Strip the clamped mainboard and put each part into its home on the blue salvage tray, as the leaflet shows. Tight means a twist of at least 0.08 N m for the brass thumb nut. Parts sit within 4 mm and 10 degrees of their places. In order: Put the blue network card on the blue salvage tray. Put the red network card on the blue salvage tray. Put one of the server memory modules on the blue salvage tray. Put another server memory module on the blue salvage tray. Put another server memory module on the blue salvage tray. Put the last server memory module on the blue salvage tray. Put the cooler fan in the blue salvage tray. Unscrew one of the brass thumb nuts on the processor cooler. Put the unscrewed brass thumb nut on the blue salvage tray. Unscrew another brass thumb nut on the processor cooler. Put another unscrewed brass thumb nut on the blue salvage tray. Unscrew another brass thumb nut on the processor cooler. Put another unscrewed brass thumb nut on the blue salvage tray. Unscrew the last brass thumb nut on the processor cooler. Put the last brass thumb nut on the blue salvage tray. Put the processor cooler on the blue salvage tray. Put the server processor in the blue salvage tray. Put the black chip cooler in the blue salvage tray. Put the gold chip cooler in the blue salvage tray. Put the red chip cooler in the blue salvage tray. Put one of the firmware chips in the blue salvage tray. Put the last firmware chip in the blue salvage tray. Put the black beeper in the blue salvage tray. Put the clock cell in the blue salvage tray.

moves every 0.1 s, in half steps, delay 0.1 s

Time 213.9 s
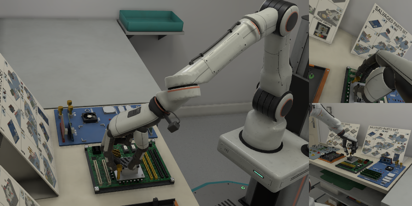C530 R497675470500600502400500505025t521545676i535595679m509588678r486557594l470556584e603576537

R490498480i499491498
R488500492i499495499m501497500
R490498510i500502500
R494498518i500504501m500496500
R497498515m500499500
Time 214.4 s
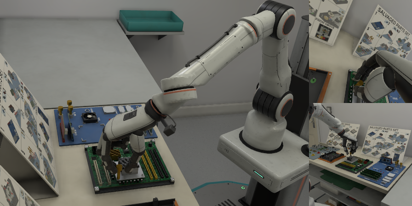C530 R494675468501600502400501505020t521545676i533584677m509589678r486557594l470556584e601577535

hold
R499498504
Rm500501500
hold
R503498504
